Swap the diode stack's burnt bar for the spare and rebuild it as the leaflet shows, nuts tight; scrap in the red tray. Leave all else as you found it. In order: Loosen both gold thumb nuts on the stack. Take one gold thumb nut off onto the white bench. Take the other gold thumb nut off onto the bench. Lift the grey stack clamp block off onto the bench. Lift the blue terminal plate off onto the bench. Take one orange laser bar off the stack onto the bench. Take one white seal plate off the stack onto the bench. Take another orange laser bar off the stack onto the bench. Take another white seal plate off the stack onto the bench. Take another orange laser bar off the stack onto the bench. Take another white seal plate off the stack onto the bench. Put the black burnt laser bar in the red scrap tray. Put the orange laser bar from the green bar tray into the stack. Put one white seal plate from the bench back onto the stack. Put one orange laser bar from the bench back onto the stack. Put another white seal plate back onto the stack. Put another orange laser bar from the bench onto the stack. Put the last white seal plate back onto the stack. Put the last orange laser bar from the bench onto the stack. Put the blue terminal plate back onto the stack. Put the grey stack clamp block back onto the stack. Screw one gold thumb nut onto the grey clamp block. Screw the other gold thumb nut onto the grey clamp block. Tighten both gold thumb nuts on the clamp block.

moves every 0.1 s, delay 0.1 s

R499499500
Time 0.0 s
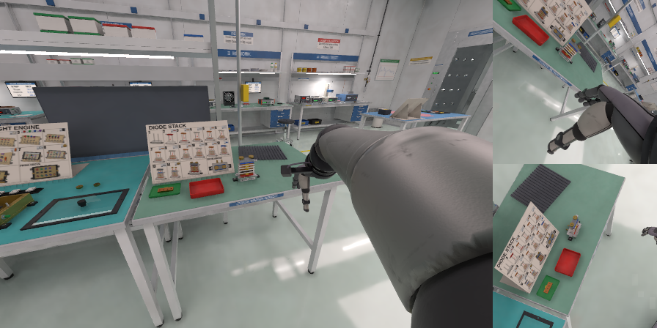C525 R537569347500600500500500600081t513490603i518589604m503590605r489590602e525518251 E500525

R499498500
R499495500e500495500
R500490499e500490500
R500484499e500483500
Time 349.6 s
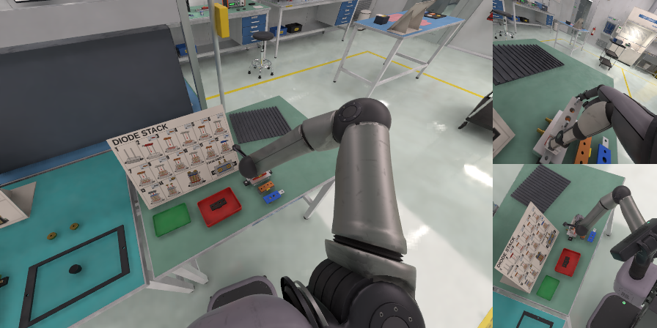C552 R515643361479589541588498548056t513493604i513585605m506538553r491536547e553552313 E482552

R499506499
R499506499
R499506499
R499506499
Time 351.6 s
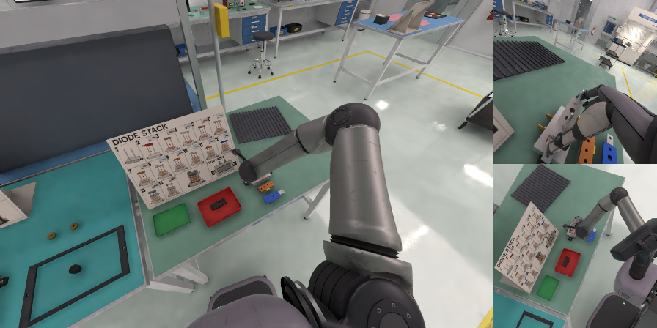C552 R515647361479589541588498548061t513489603i513587604m506538553r491536547e551555314 E482552

hold
R500495497
R502488494i500501500m500499502r500499502e510494496
R508486485m500500505r500499504
R515492472i500499500m500500505r500499504
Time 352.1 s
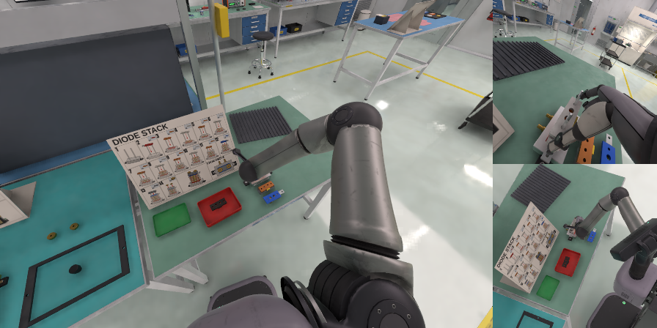C552 R515647360479589541588498548062t513489603i513590604m506538553r491536547e552554314 E482552

R519507466500499501500m500500505r500499505
R519525466500499502500m500500504r500499504
R514535475m499499504r500499504
R507534486
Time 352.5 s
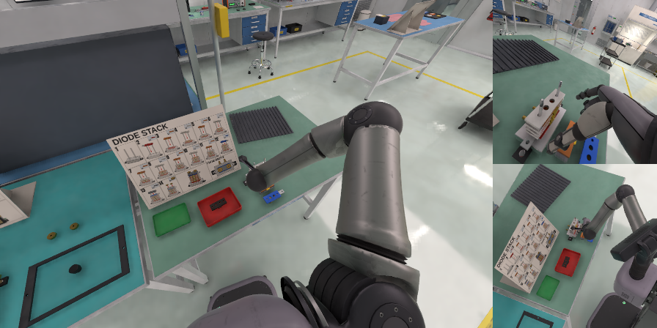C552 R521647350478588541587499549061t513489603i513589604m506537560r492534553e558554312 E482552

R502525494t500501500
hold
hold
R499500499
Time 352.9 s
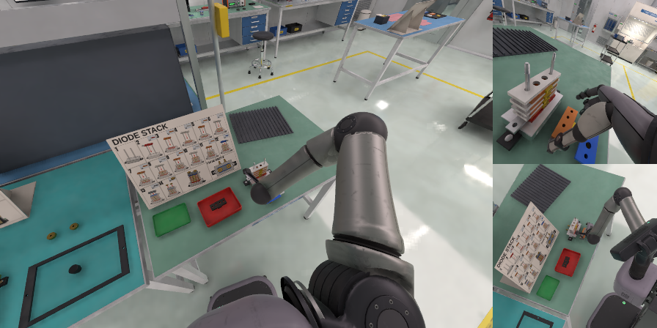C552 R523657347477588541587500549060t513490603i513589604m505536562r492534555e557560314 E482552

hold
hold
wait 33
R500504499500499500500
R500508498500498499500
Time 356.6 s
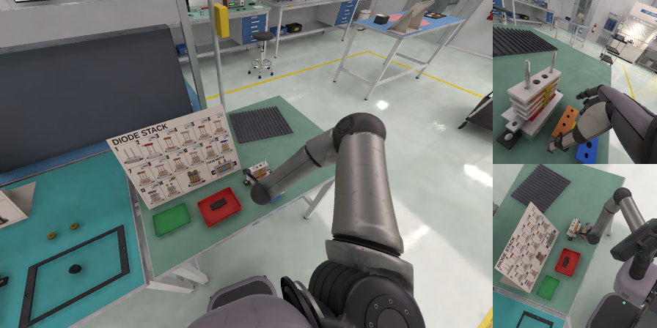C552 R523657347477588541587500549060t513490603i513589604m505536562r492534555e557561314 E482552

R500510498
R500510499
R500508499
R500506499
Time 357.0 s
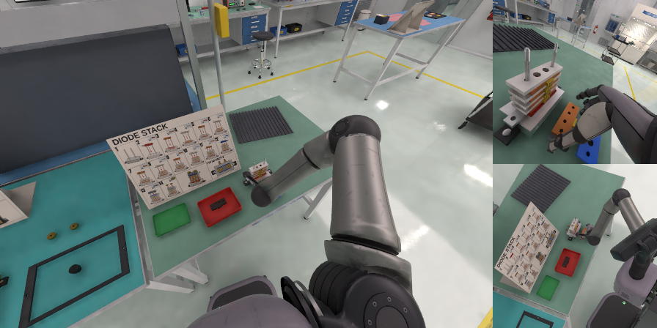C552 R523660346477588540586499550060t513490603i513589604m505536562r492534555e555563315 E482552

R500504499
R499503500
hold
hold
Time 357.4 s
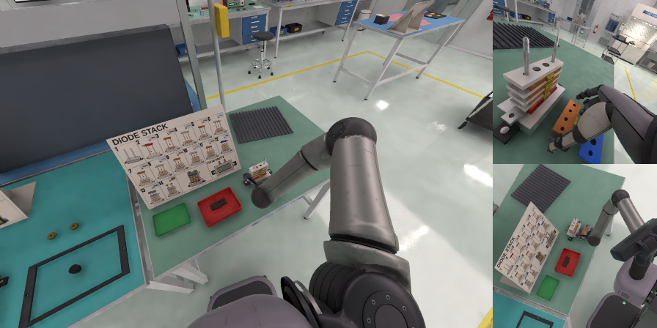C552 R523662346477588541586499550060t513490603i513589604m505536562r492534555e555564315 E482552

hold
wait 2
Rt500501501i500499501
Rt500510502i500489502
Rt500510501i500490501
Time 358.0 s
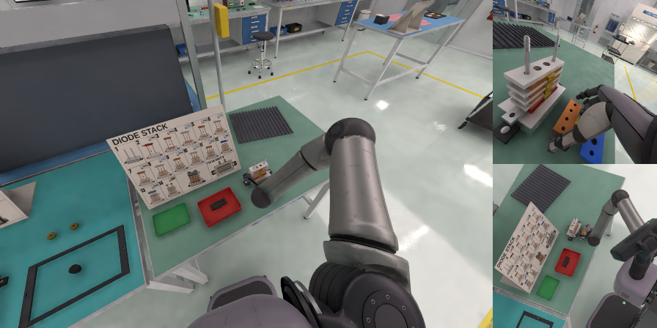C552 R523663347477588541586499550059t513490603i513588604m505536562r492534555e554564315 E482552

Ri500493501
Rt500504500i500495500
Rt499498500i499494500
Ri499495500
Rt500502500i500499500
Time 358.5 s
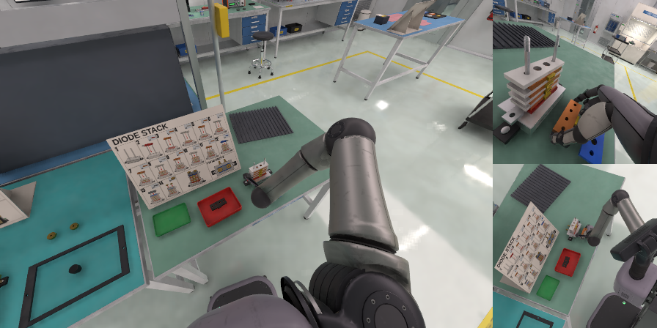C552 R523663347477588541586499550045t513499604i513577605m505536562r492534555e555564315 E482552

Rt500511501i500494501m500500499r500500499
Rt500518500i501487500m501500497r500500497
Rt500520500i501482499
R500500499m500500497
Ri501482499m500500497r500500498
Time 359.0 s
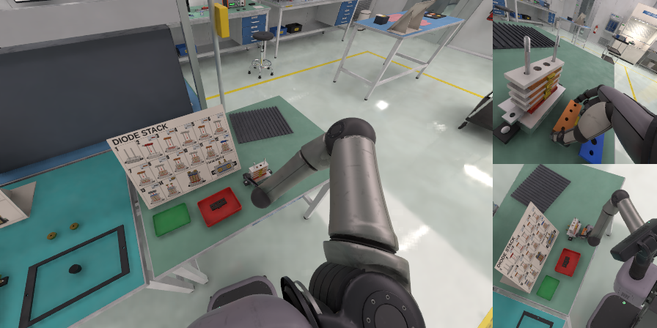C552 R523663347477588541586499550042t513501605i513574605m506536560r492534553e555564315 E482552

Rr500500498
Rm500500497r500500498
hold
Rm500500497r500500498
R499499499
R499498499
R499496499m500501499r500501498
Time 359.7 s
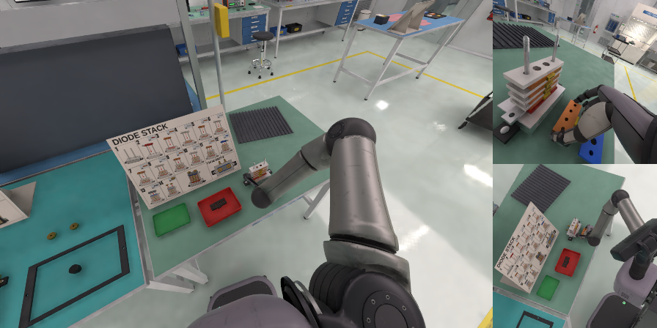C552 R523663346477588541586499550042t513501605i513574605m505536554r492534549e555564315 E482552

R499494500
R499491500
R499489499
R500484499m500501499r500501499
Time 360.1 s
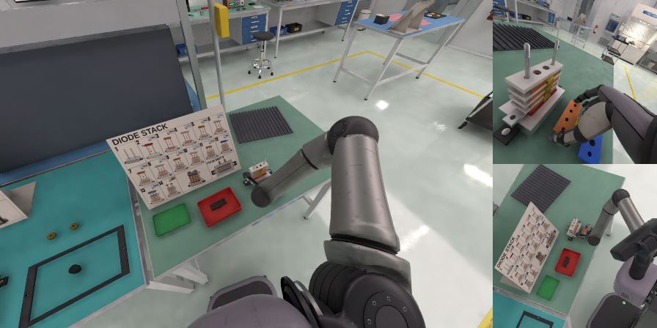C552 R523661346477588541586499550042t512501605i513574605m505537553r492535547e555563315 E482552

R500479499
R499471499
R499464499e516478489
R498460501e517475487
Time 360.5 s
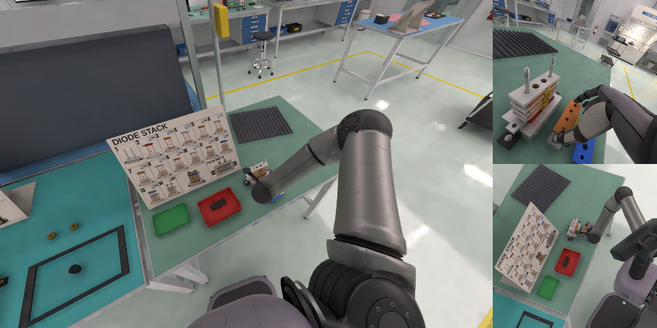C552 R523653346477588541586499550042t512501605i513574605m505538552r492536547e557558313 E482552

R498458502
R495460507
R492463511500501500500
R490470514500501501500
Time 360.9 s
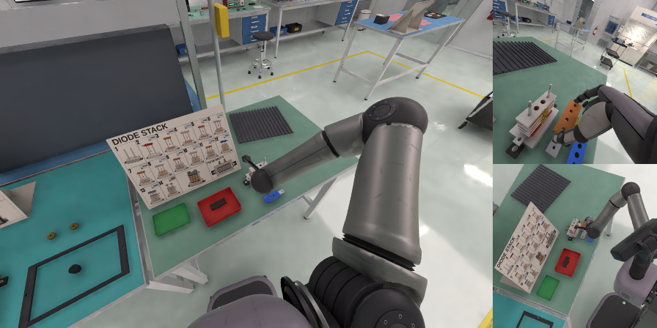C552 R522639348477588541586500550042t512501605i513574605m505538552r492536546e563549309 E482552

R491477515
R493486512
R495492506500501500500
hold
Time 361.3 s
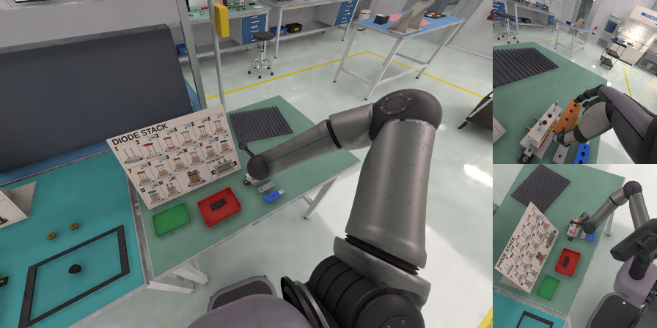C552 R520632353476588541587500550042t512501605i513574605m505538552r492536546e563545306 E482552

Rt502518500r500501500
hold
hold
hold
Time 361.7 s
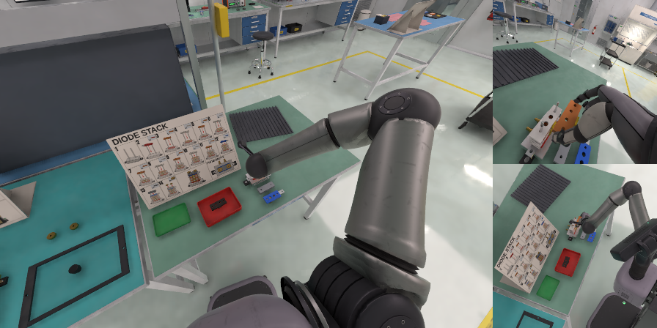C552 R519631353477588541587500549043t513501605i513574605m505538552r492536546e562544306 E482552

R496500505
R493501512499500499500
R490501517
R489502518499501498500
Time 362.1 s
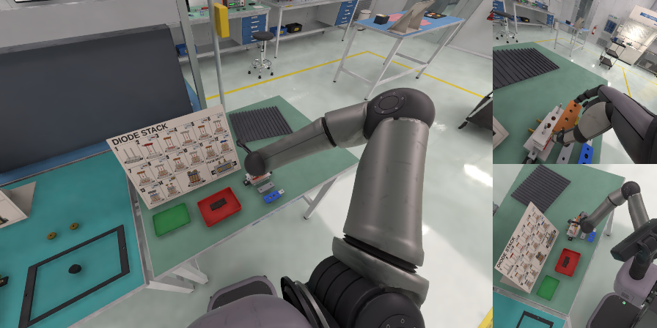C552 R518631355477589540587500549043t513501605i513574605m505538552r492537546e561545307 E482552

R490504514
R493505509
R496504504
hold
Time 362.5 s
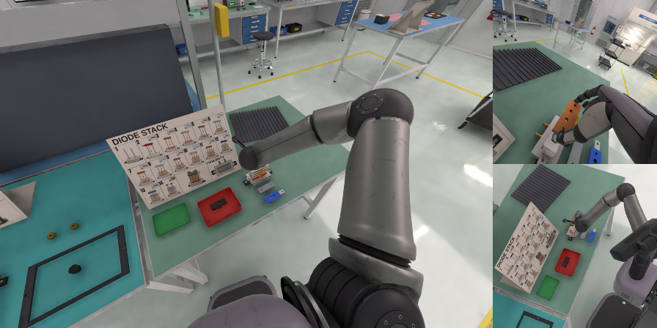C552 R515633361479589540588499548043t513501605i513574605m505538552r492537546e556546309 E482552

hold
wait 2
R500500499
R500501499
R500503499
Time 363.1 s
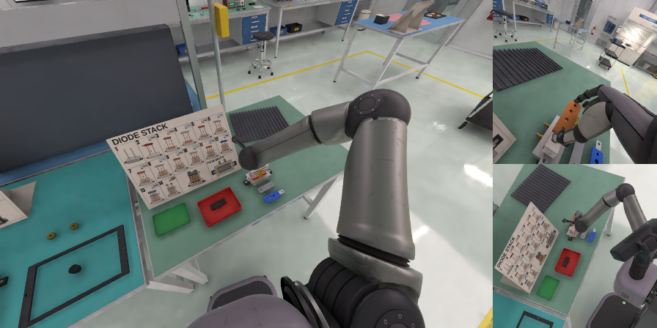C552 R515634361479589540588499548043t513501605i513574605m505538552r492537546e555547310 E482552

R499504499
R499505500
R500505500
R501505500
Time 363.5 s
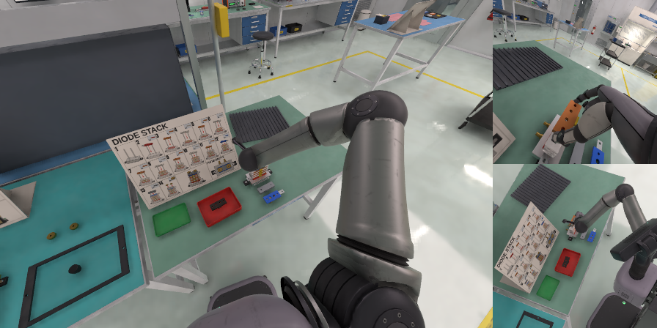C552 R515635361479589540588499548043t513501605i513574605m505538552r492537546e555548310 E482552

R502505500
R501504500
R499503499
R497501498t500519499
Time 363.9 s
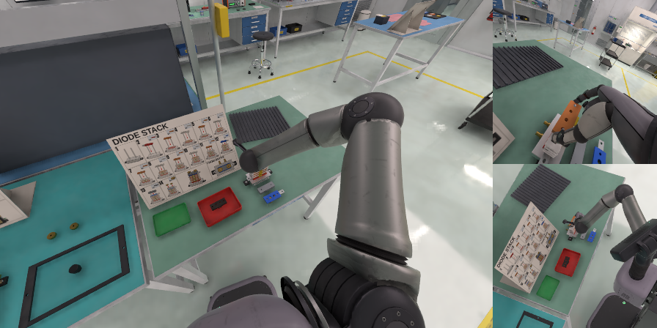C552 R516637361479589540588499548043t513500605i513573606m505538552r492537546e555549311 E482552

R496500497
R496500497
R499499499
R500499500
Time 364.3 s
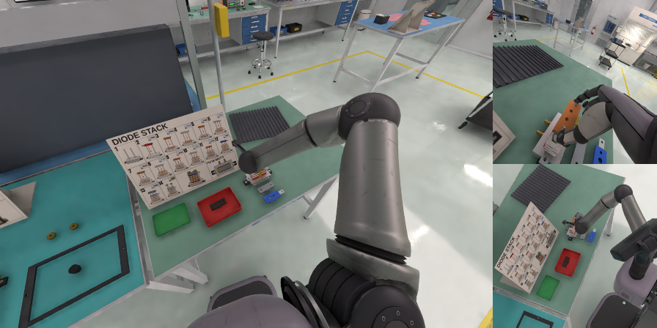C552 R515638361479589540588499548042t513502604i512575605m505538552r492537546e553549311 E482552

R499499502
hold
R500499499
R501499497
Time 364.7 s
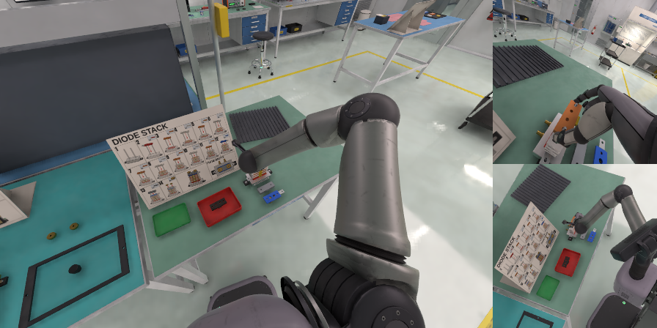C552 R515638361479589540588499548042t512502604i512575605m505538552r492537546e554549311 E482552

R501499496
hold
R500500499
R499501500
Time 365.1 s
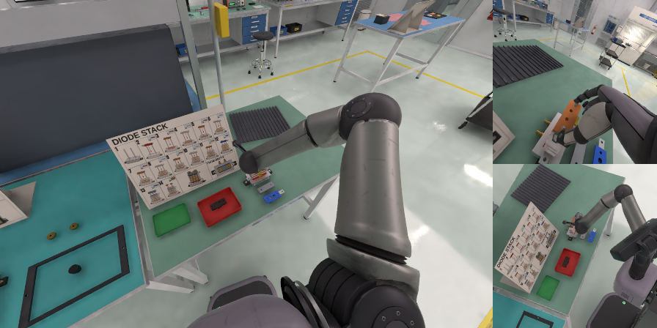C552 R515638361479589540588499548042t513502604i513575605m505538552r492537546e554549311 E482552

R499503500
R499505499
R499505499
R499505499
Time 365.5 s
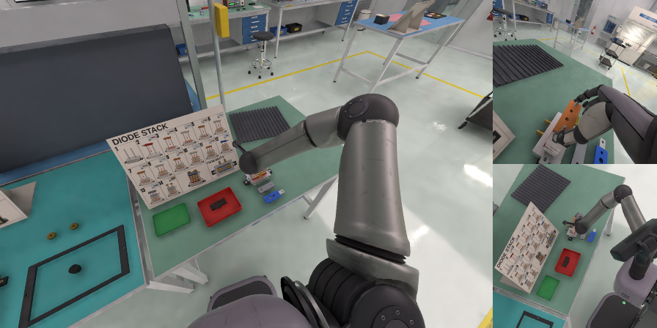C552 R515639361479589540588499548042t513502604i513575605m505538552r492537546e554550312 E482552

R499505499
R499505499
R500505499
R500506499
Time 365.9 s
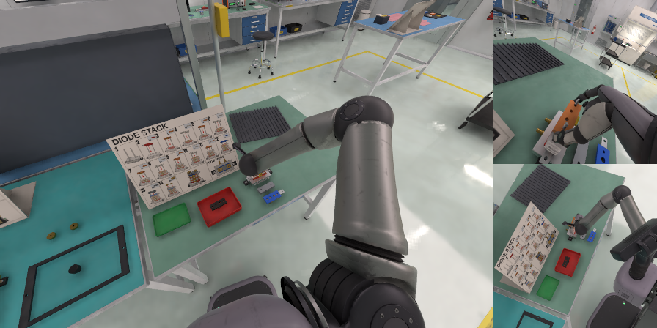C552 R515642361479589540588499548042t513502604i513575605m505538552r492537546e553551312 E482552

R500506499
R500504499
R499502499
hold
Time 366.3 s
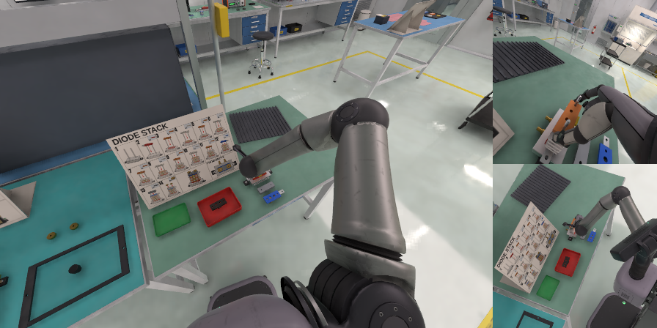C552 R515644361479589540588499548042t513501604i513574605m505538552r492537546e552552313 E482552

hold
Rt501513501i501486500
Rt500504500i500495500
Rt500499500i500501500
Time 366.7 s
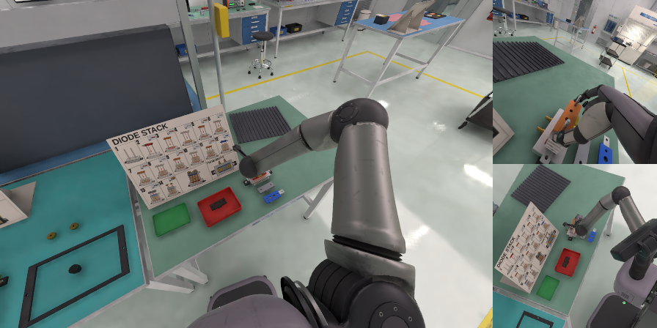C552 R515644361479589540588499548042t513501604i513575605m505538552r492537546e552552313 E482552

Rt500498500i500502500
Rt500497500i500504500
Rt500496500i500504500
Rt499489498i500512498m500499504r500499504
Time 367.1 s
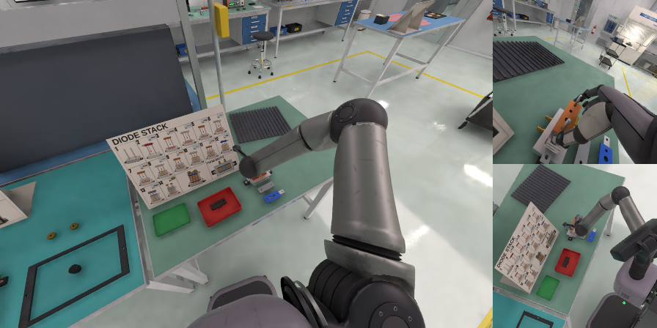C552 R515644361479589540588499548047t513498604i513577605m505538552r492537546e552553313 E482552

Rt499492499m500499505r500497505
Rm500500505r500498506
Rt500499500m500500505r500499505
Rm500500505r500500504
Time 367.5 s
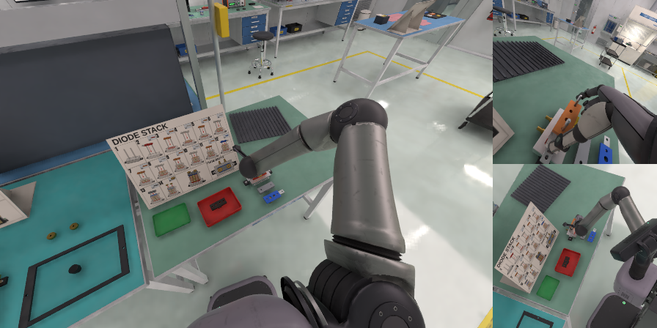C552 R515644361479589540588499548061t512489603i513588604m505537557r492534551e552553313 E482552

Rm500499504
hold
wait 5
R500498498
R502492496
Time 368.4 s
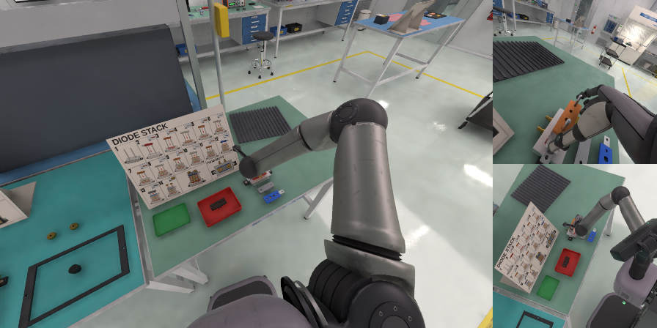C552 R515644361479589540588499548061t513489603i513589603m505536562r492534555e552553313 E482552

R504486491
R511487478500501500500e519490492
R517493465500503500500
R523503454501508500500
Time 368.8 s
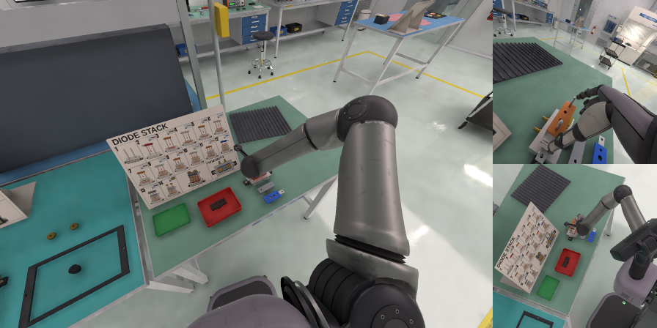C552 R517641358479589540588499548061t513489603i513589603m505536562r492534555e555550311 E482552

R524512450501513500500
R522520451501517500500
R519524456501518500500
R514528467501514500500
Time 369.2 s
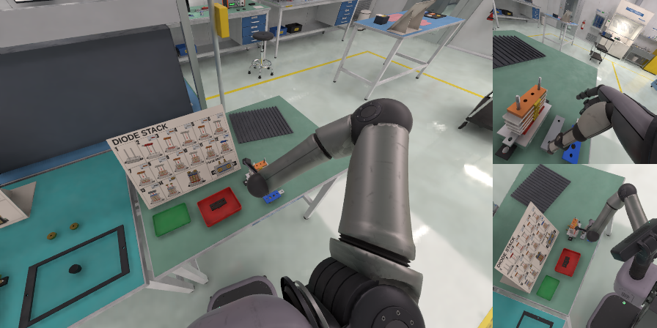C552 R525644342484589543593499536061t513489603i513589603m505536562r492534555e559552311 E482552

R508530480501508500500
R503529490500504500500
R501525496
R500516498
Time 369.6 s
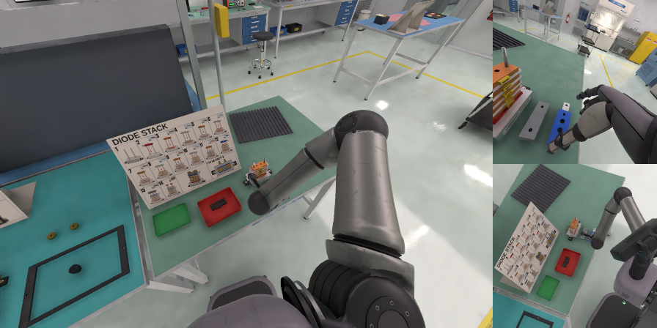C552 R530654333490588546597499524061t513489603i513589603m505536562r492534555e556560314 E482552

R500508499
hold
hold
hold
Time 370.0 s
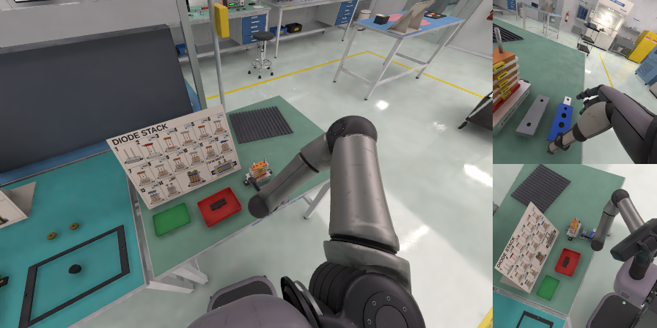C552 R530659333490588546597499523061t513489603i513589603m505536562r492534555e554563315 E482552

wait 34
R497504501500501500500
R496509502
R497513501
R498512501501501500500
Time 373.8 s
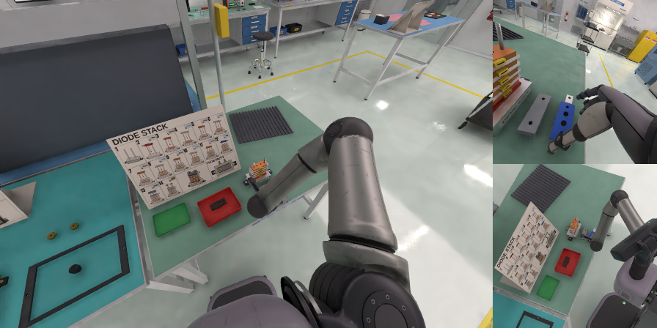C552 R529661334490588546597499522061t513489603i513589603m505536562r492534555e553564315 E482552

R499508499
hold
R499500499
hold
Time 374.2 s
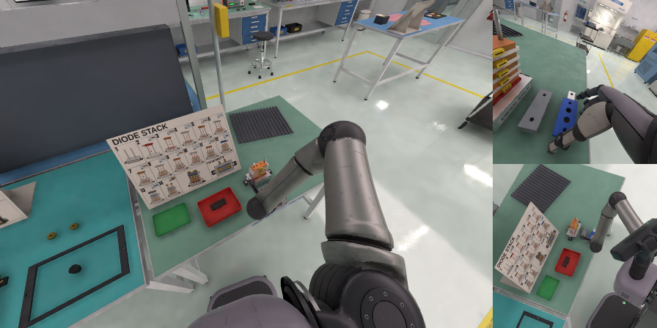C552 R529664334490588546598499522061t513489603i513589603m505536562r492534555e552567316 E482552

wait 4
Rt500503501i500493502
Rt500505501i500489502
hold
Rt500506500i500494500
Rt500506500i500495500
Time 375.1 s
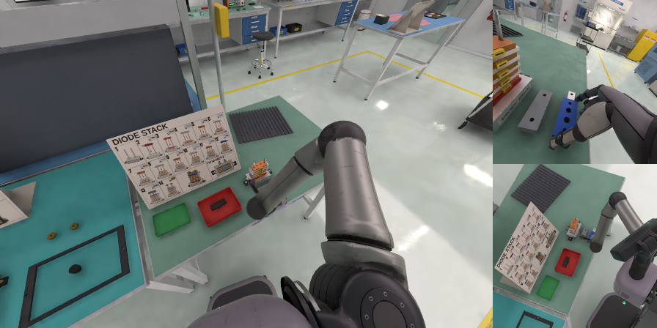C552 R529664334490588546598499522051t513494604i513579605m505536562r492534555e552567316 E482552

Rt500502500i500499500
Rt500508502i500492501
Rt501515503i501485501m500500497r500500497
Rt501521502i501479500
hold
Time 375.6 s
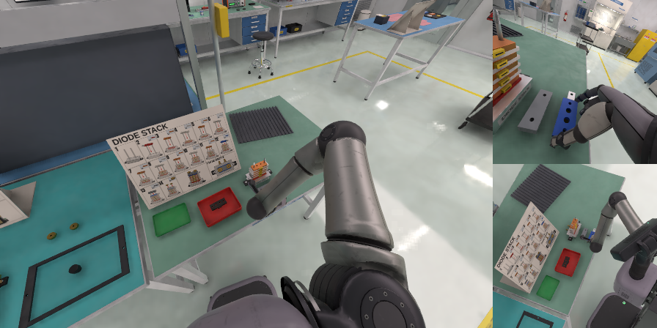C552 R529664334490588546598499522048t512496605i512577605m505536561r492534555e552567316 E482552

Rt501521501m500500497r500500498
Rr500500498
Rt500520501m500500497r500500498
hold
Rm500500497r500500498
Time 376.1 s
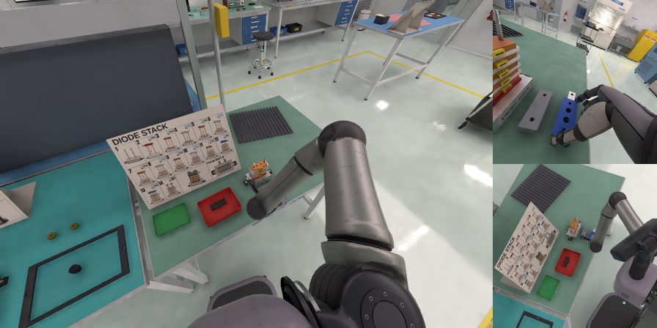C552 R529664334490588546598499522047t513497605i512577605m505537556r492534550e552567316 E482552

hold
R499497500
R499495500m500501498r500501498
R499493499
R499490500
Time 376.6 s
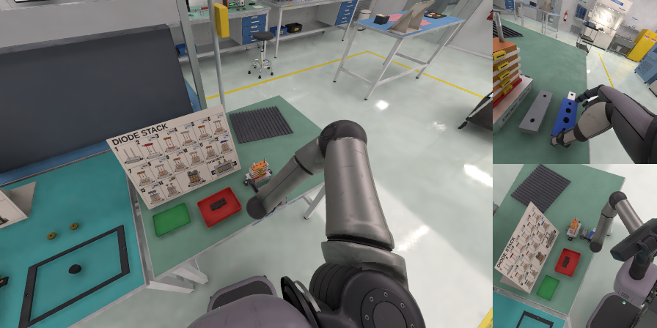C552 R529663334490588546598499522047t512497605i512577605m505537553r492535548e552567316 E482552

R498487502
R496482506e507489497
R494477510
R491470515
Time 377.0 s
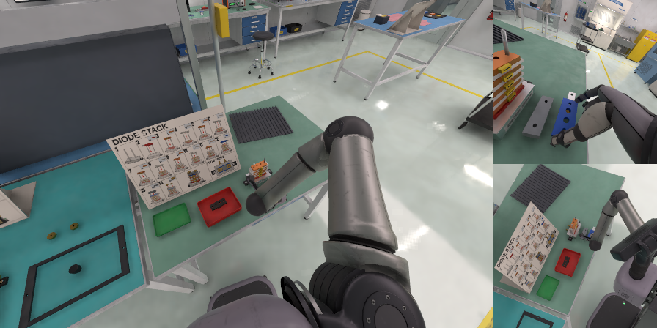C552 R528658335490588546598500522047t512497605i512577605m505538553r492535547e553564315 E482552

R489464519500499500500
R488461522
R488461523
R488463523
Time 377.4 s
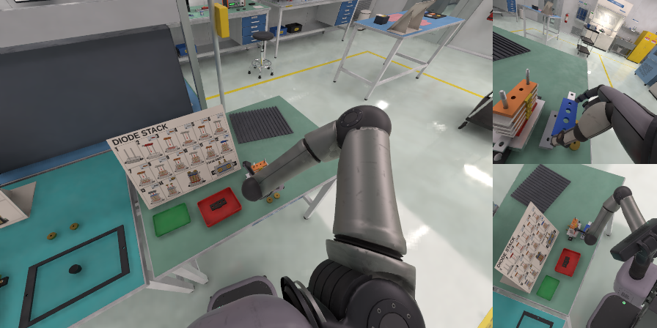C552 R525646342490588546597500522047t512497605i512577605m505538553r492535547e556556313 E482552

R487466523
R488470520500499499500
R490476517
R494484510
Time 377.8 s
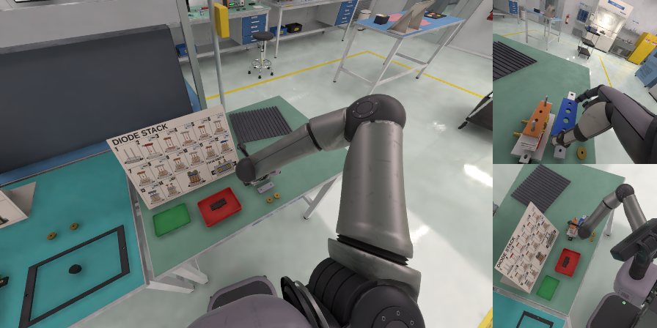C552 R521635350490588546597499523047t512497605i512577605m505538553r492535547e556549311 E482552

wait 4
R499499499
hold
hold
R494500509501499500500
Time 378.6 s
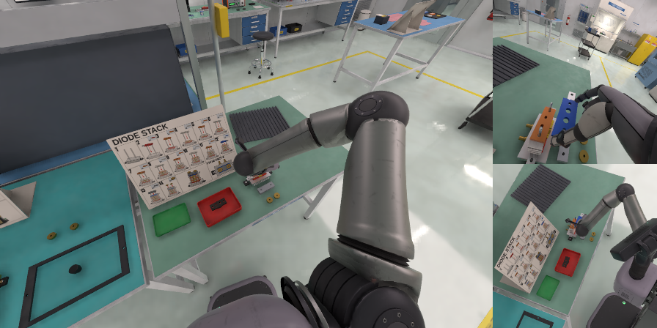C552 R520632352490588546597499523047t512497605i512577605m505538553r492535547e555548310 E482552

R489501517
R488503521501498500500
R489505517501499500500
R494504510501499500500
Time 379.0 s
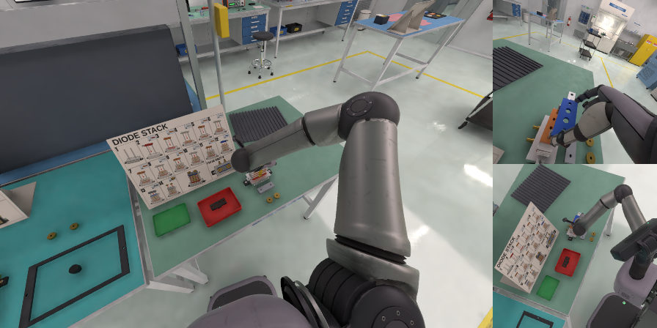C552 R518633356490588546597499524047t512497605i512577605m505538553r492535547e552549312 E482552

hold
hold
R499499499
hold
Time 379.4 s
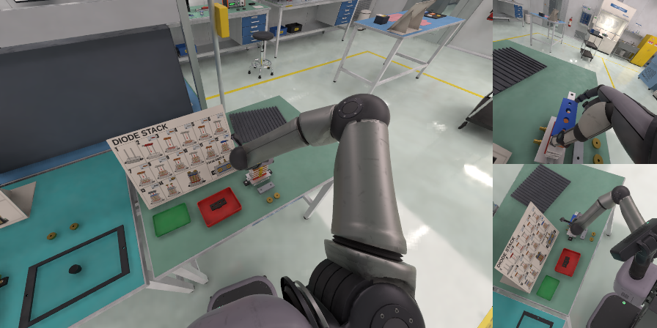C552 R516634360489588547597499525047t512497605i512577605m505538553r492535547e551550312 E482552

hold
R499500499
R499501498
R499503498
R499504498
